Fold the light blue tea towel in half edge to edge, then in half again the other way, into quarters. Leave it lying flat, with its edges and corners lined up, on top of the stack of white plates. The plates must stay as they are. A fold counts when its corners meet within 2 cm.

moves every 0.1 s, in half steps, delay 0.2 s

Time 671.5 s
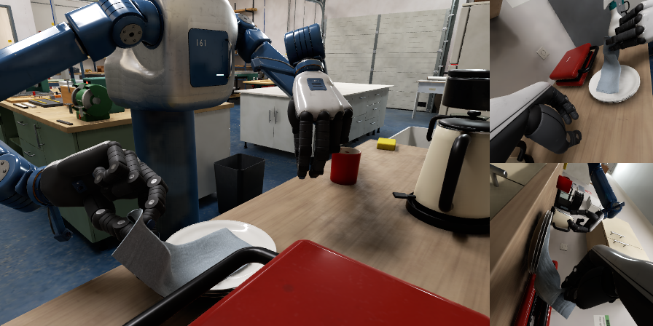C519 R467554343563516424577470557000t517553678i534568677m504573679r485561579l469559572e321519436 L532552401500600496492504600025t521456677i533410678m509410678r486443594l470444585e569540527

R511494513480484528500
R511494513480484528500
R511494513483484529500
R512494515483482529500e520428453
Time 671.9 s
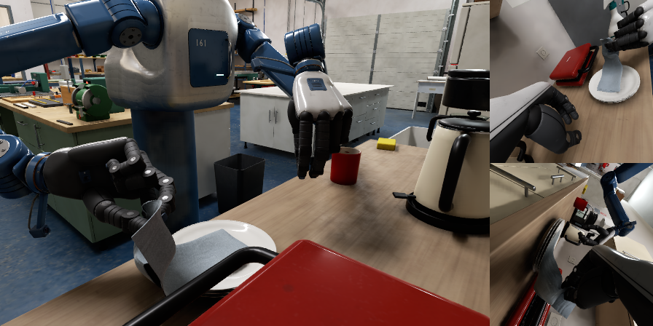C519 R470554345568517429573495568000t517553678i534568677m504573679r485561579l469559572e321502426 L532552401500600496492504600025t521456677i533410678m509410678r486443594l470444585e569540527

R513494514485482531500e522440459
R511494513485482531500e520450466
R513492514485482531500e521456468
R513492514485482531500e523466469
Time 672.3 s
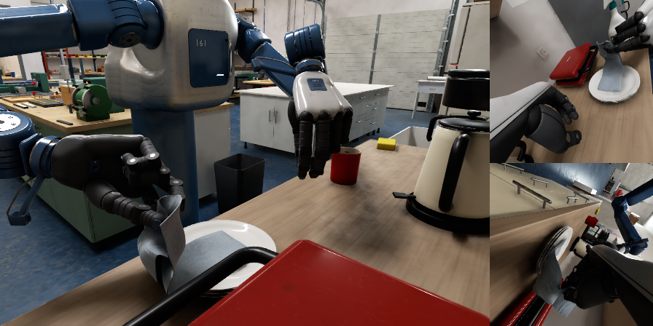C519 R472554348573523435562520576000t517554678i534568677m504573679r485561579l469559572e324489419 L532552401500600496492504600025t521456677i533410678m509410678r486443594l470444585e569540527

R513492514485482531500e524474471
R513492514485482531500e526486472
R516492516485482531500e526490472
R516492516483482529500e531484468
